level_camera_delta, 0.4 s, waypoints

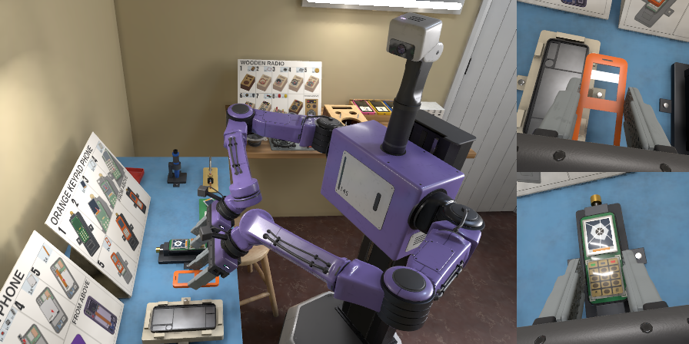R -127 779 803, -64 76 -7, -11 0 99, 42. L -106 741 634, -68 73 -7, -10 -1 99, 47. Base. Camera 848, 4 56 83, 100 -7 0

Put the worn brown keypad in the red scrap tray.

R501506500500500500489 L500500500500500500491 B500500500
